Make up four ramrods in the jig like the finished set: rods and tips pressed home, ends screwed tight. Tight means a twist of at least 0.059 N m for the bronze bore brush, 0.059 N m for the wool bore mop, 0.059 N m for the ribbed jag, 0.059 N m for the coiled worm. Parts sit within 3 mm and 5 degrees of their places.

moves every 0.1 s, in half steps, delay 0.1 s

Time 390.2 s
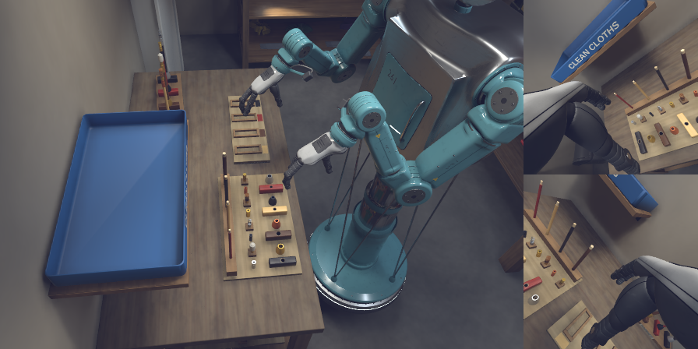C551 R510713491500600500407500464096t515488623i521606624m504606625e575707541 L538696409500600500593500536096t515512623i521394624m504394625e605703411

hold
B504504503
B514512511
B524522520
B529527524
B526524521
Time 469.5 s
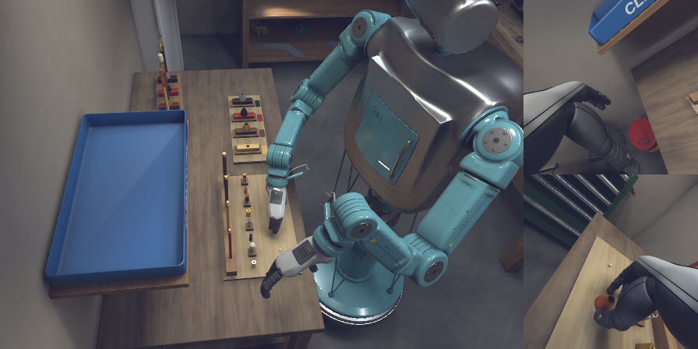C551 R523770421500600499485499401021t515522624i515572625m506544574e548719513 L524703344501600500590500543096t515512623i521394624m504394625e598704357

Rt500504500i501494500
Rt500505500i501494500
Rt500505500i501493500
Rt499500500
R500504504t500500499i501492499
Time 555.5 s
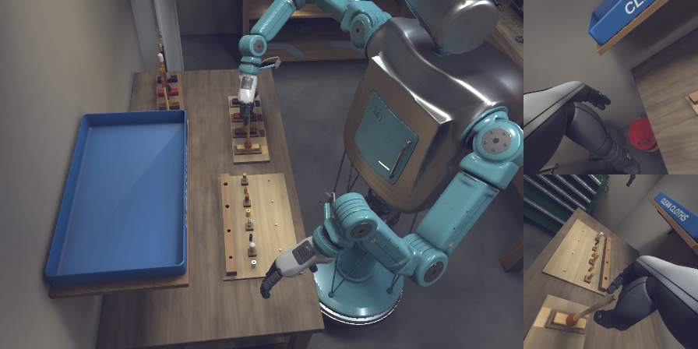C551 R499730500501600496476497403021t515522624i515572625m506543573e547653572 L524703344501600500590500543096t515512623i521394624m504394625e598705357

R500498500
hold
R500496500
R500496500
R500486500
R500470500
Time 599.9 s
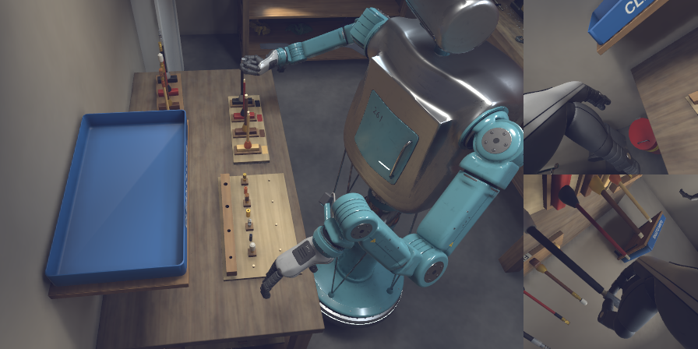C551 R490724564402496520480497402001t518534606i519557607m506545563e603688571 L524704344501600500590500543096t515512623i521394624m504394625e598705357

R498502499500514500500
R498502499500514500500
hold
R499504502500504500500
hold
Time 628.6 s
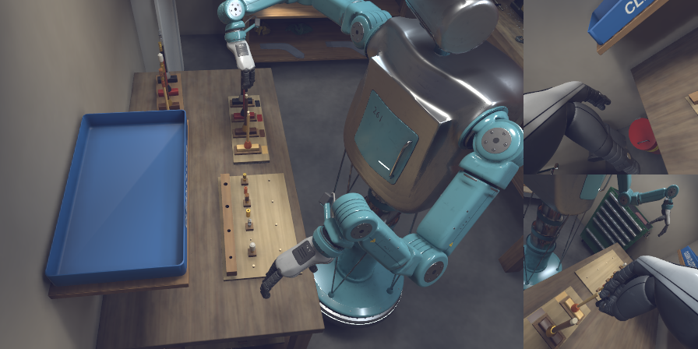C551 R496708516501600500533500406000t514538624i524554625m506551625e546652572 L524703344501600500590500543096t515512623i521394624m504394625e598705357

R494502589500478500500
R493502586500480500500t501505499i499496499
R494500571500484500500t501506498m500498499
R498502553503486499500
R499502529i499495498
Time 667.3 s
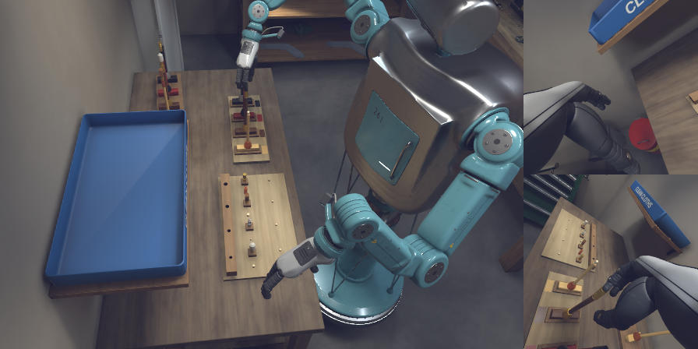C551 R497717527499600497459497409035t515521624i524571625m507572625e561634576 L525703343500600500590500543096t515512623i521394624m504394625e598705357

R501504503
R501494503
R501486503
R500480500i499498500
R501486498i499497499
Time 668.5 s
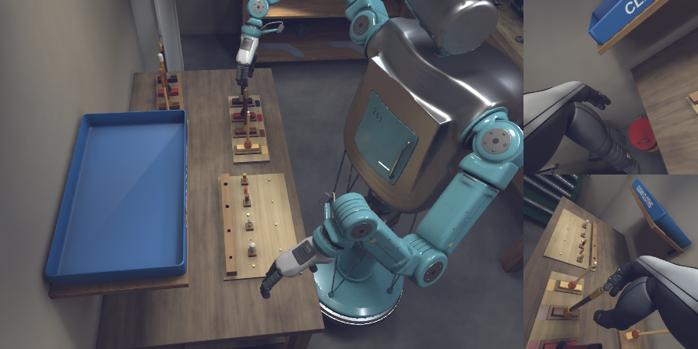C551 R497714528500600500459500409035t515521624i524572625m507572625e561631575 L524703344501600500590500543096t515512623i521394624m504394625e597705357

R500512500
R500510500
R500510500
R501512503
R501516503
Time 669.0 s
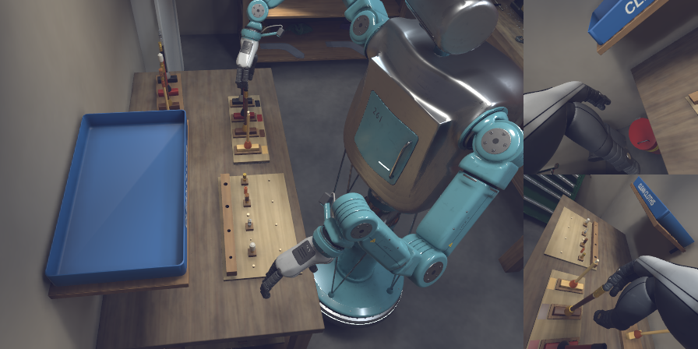C551 R497716528500600500459500409035t515521624i524571625m507572625e560632575 L524703344501600500590500543096t515512623i521394624m504394625e597705357

R501520503
R503524504i500502501
R504526506i501504502
R504530506
R504532506i501506502
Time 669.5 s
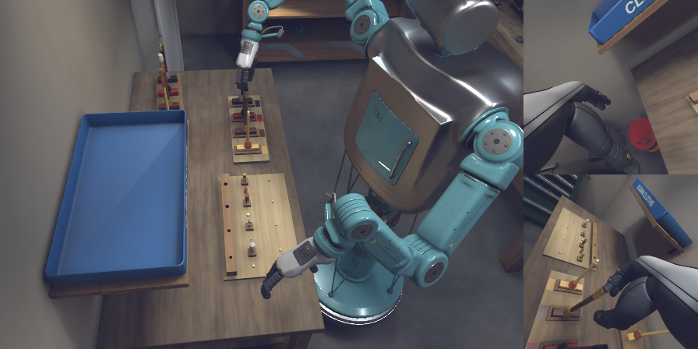C551 R497717528499600499459499409034t515521624i523568624m507572625e560633576 L525703344500600500590500543096t515512623i521394624m504394625e598705357

R504528506i501507502
R504530506i501508502
R504532506i501509502
Ri501510503
Ri501510503
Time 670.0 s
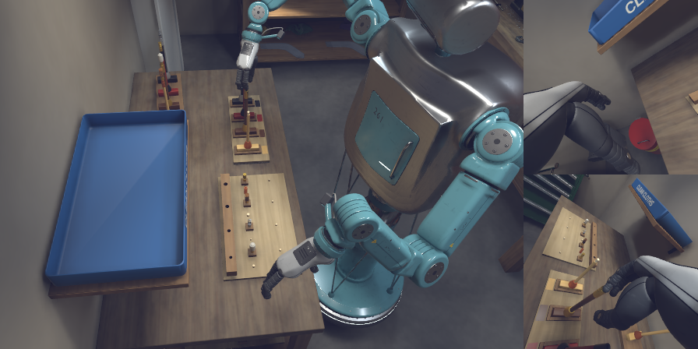C551 R497718528499600498459498409034t515522624i524568624m507572625e560634576 L525703344500600500590500543096t515512623i521394624m504394625e598705357

Ri501511503
hold
Ri501510502
Ri501510502
hold
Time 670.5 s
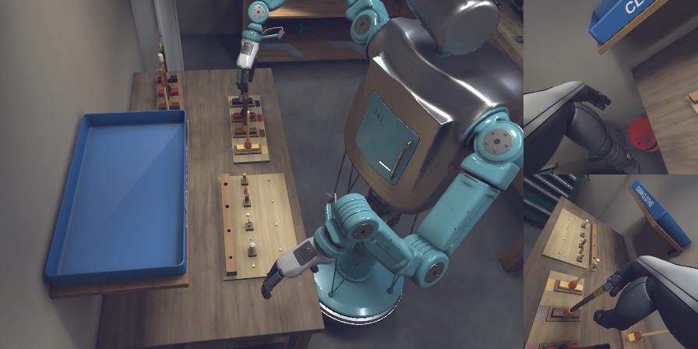C551 R497718528499600497459497409035t515522624i524571625m507572625e561634576 L525703344500600500590500543096t515512623i521394624m504394625e598705357

Ri500510502
hold
Re496518504
R500522504
R499508502
R498498499i500506501
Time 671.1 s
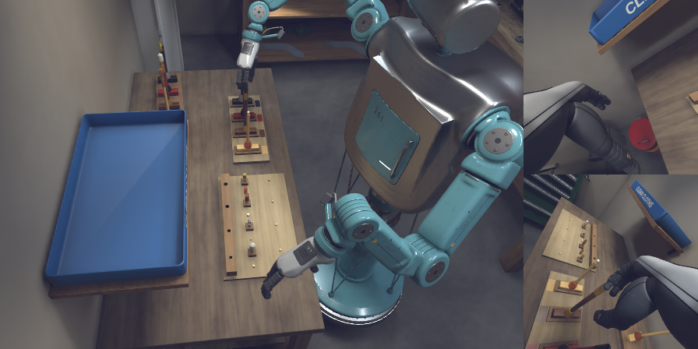C551 R498718528499600497459497409037t515522624i524575626m507572625e561636577 L525703344500600500590500543096t515512623i521394624m504394625e598704357

R496488498i500502500
R500472491504502500500i500499500
R502458479502504501500i500494499
R503472445500506500500i500493499
R504496412500510500500
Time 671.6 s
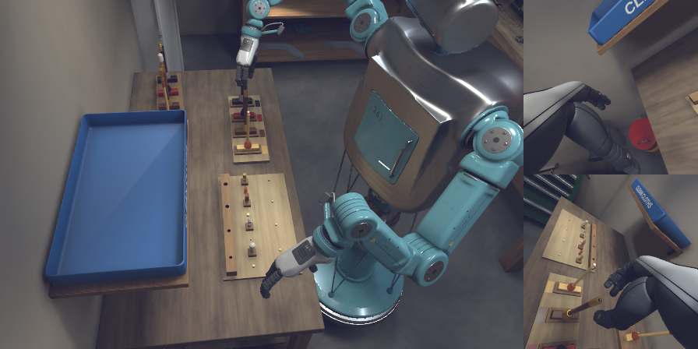C551 R497712526500600500458500409039t515521624i524578627m507572625e562633576 L524703344501600500590500543096t515512623i521394624m504394625e598704357

R504512394500512500500i500497499
R506514391500512500500e447524485
R508514390499512497500e446562491
R506516394498512499500
R502522403499514502500
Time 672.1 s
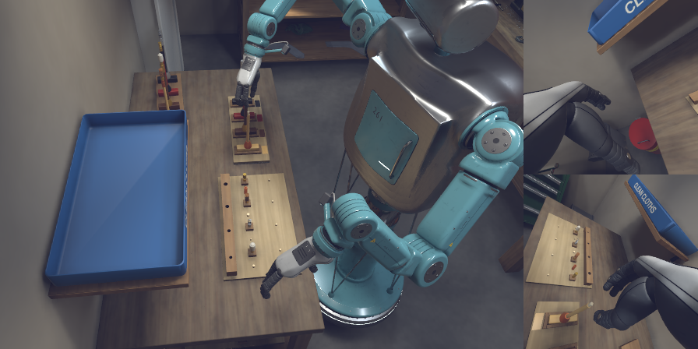C551 R499714499501600501450501413036t515521624i524572625m507572625e550638573 L524704344501600500590499543096t515512623i521394624m504394625e598705357

R498528410499516502500e464690464
R497542413499516502500e466666438
R498560414499514502500
R499576421499512502500
R500584433501512503500
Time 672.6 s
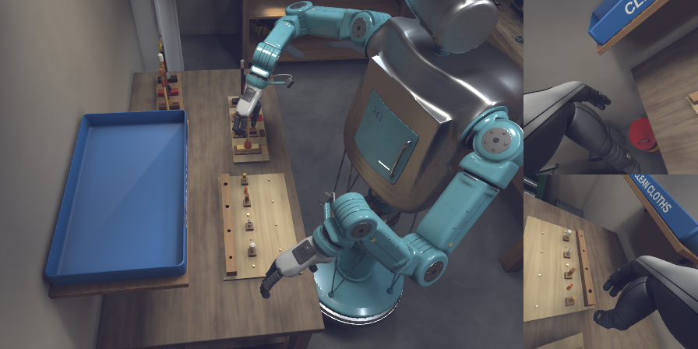C551 R499724475501600500439501421036t515521624i524572625m507572625e540681561 L524703344501600500590500543096t515512623i521394624m504394625e598705357

R499588439502512501500
R499590439500512500500
R499590444499512502500
R500592451499510502500
R499580466499508502500
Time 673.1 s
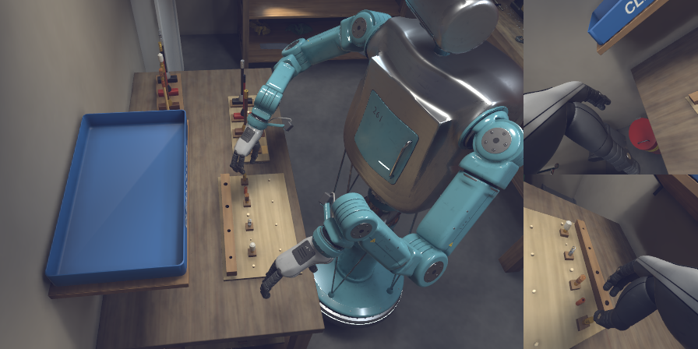C551 R499747457501600500430501428036t515521624i524572625m507572625e541703543 L524703344501600500590500543096t515512623i521394624m504394625e598705357

R501562485
R500536496
R500514500
hold
hold
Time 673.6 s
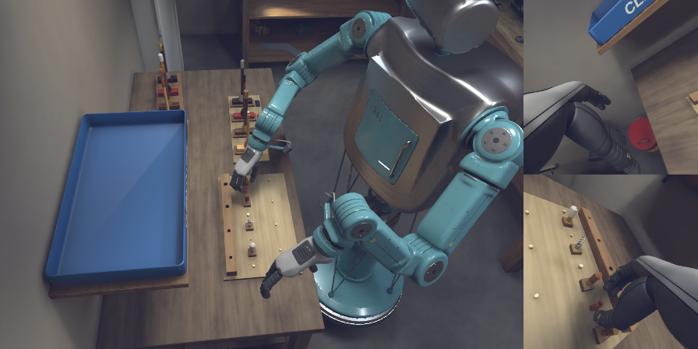C551 R499761453500600500428500431036t515521624i524572625m507572625e545710537 L524703344501600500590500543096t515512623i521394624m504394625e598705357

R499512502t500501500i500499500m500498500
R497526501t500505500i500495500m500495500
R498528499m500495500
R500520500t500505500i500495500m500495500
R500512500t500504500i500495500m500495500
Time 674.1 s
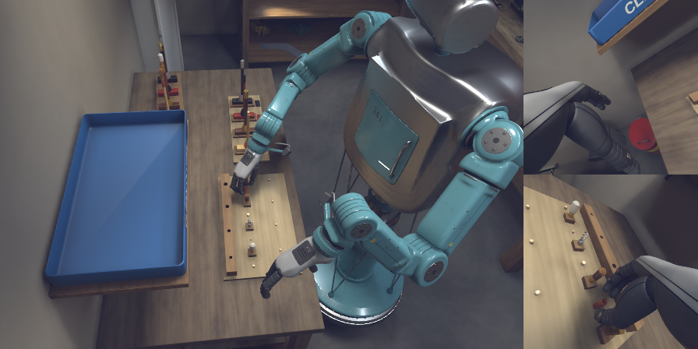C551 R498765453500600500428500431028t515525624i524568625m507568625e546711536 L524704344501600500590500543096t515512623i521394624m504394625e598705357

R500506500t500504500i500495500m500495500
Rt500504500i500495500m500494500
R500500500t500504500i500495500m500494500
Rt500504500i500495500m500494500
Rt500504500i500495500m500494500
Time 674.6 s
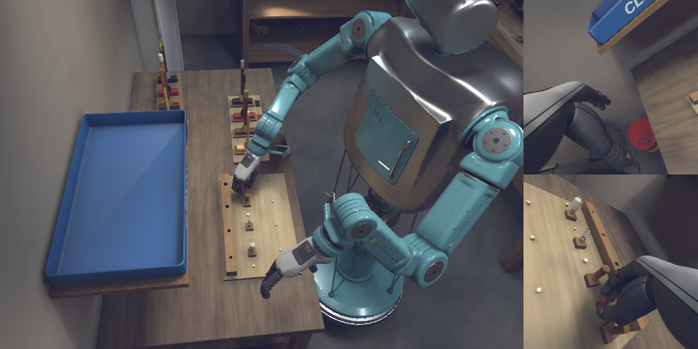C551 R498767453500600500428500431015t516531624i524561625m507560626e546711536 L524704344501600500590500543096t515512623i521394624m504394625e598705357

Rt500505500i499495500m500494500
Rt499505500i499495500m500494500
Rt499500500i500494500m500499499
Rt500503499i500499499m499498498
Rt501508497i499498498m499496497
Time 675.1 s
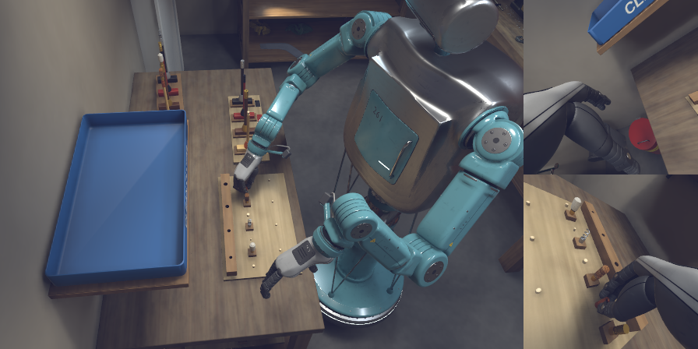C551 R498766453500600500428500431005t515534625i524554626m507553626e546711536 L524703344501600500590500543096t515512623i521394624m504394625e598705357

Rt501512496i499498498m499495498
R500496500t501508498i499498499m500496499
R500490500i499497499
R500482500
R500478500
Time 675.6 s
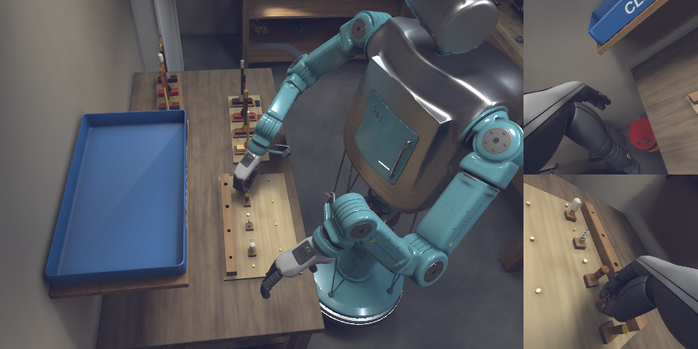C551 R498766453500600500428500431003t516536624i524555625m506553626e546711536 L524704344501600500590500543096t515512623i521394624m504394625e598705357

R500478500
R500480500
R500488500
hold
hold
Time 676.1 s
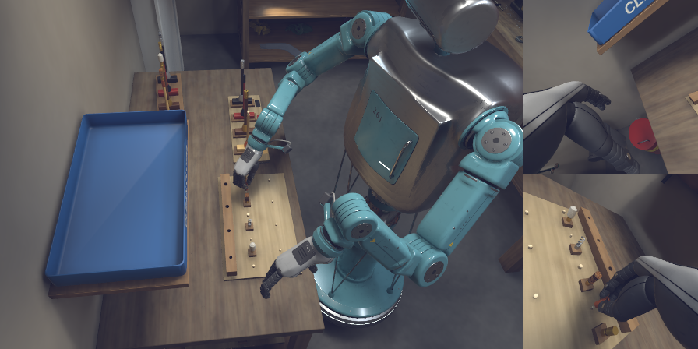C551 R498761453500600500428500431003t516536624i524555625m507553626e545710537 L524704344501600500590500543096t515512623i521394624m504394625e598705357

R500472504500496500500
R502444510500490500500
R501432521500478500500
R501434530501468498500
R500436536501462498500
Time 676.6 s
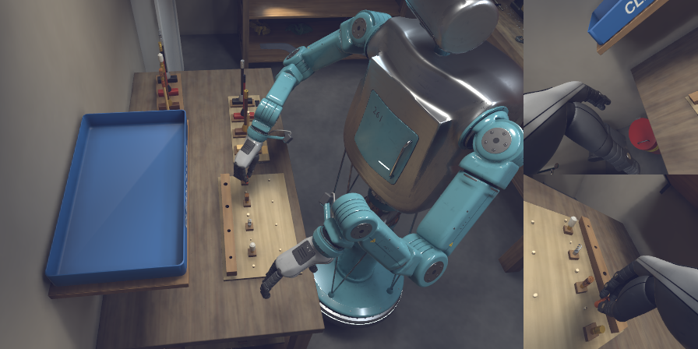C551 R499751455500600500434500425003t516536624i524555625m507553626e542705541 L524704344501600500590500543096t515512623i521394624m504394625e598705357

R500438536500460500500t500508498i499496499m499495498
R500440536500460500500t500509497i499495499
R500438536498462499500t500510496i499495498
R500438536499462497500t501511497i499494498m500494498
R502440537501462498500m500494497
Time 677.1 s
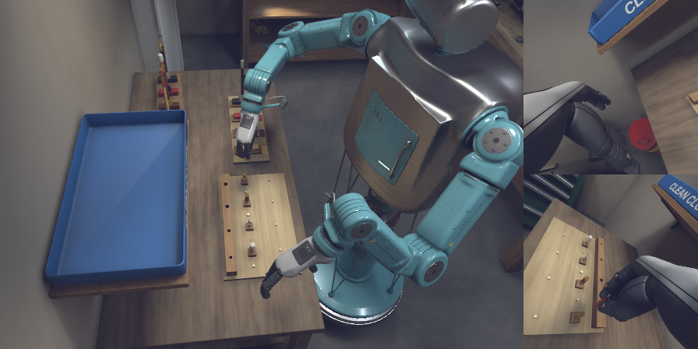C551 R499734465499600500464500407002t515537624i524554625m506552626e536689553 L524704344501600500590500543096t515512623i521394624m504394625e598705357

R500440536500462500500
R500438536500460500500
R502440537501460498500
R502442537501462498500
R500452540501462498500
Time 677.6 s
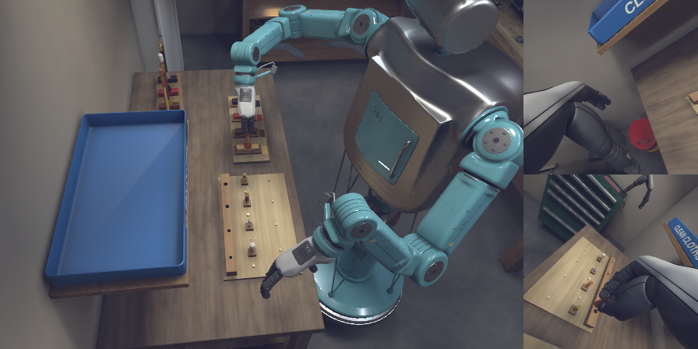C551 R499718474500600500500500400001t516537625i524554625m506552626e535678558 L524704344501600500590500543096t515512623i521394624m504394625e598705357

R499462547500462500500
R499474555500462500500
R498484562500462500500
R498494566501462498500
R499502564501462498500
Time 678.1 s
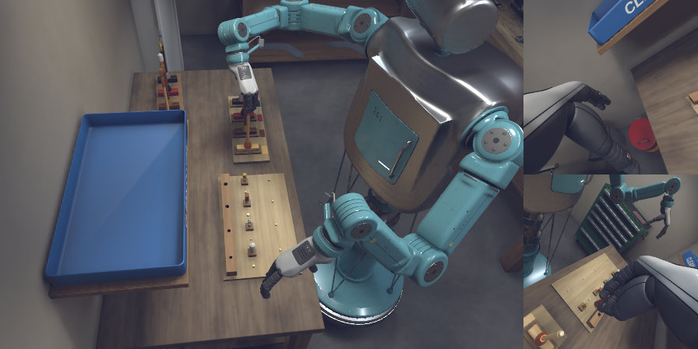C551 R499708488500600500534500406001t516537625i524554625m506552626e535672561 L524704344501600500590500543096t515512623i521394624m504394625e598705357

R500504554502470501500
R499504538502478501500
R499502520t499509497m500496498
Rt499508497i499496498
hold
